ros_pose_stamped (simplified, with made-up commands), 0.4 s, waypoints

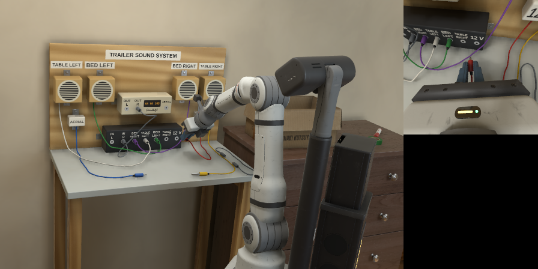R 508 -362 82, 63 -32 -71, -46 -89 0, 12. Base. Camera -257 1293 686, 37 -88 -31, -91 -41 9
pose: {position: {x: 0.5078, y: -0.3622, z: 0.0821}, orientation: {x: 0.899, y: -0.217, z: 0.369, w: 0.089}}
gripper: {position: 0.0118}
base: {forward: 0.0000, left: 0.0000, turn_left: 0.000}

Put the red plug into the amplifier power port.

pose: {position: {x: 0.5301, y: -0.3831, z: 0.0593}, orientation: {x: 0.870, y: -0.315, z: 0.357, w: 0.129}}
gripper: {position: 0.0000}
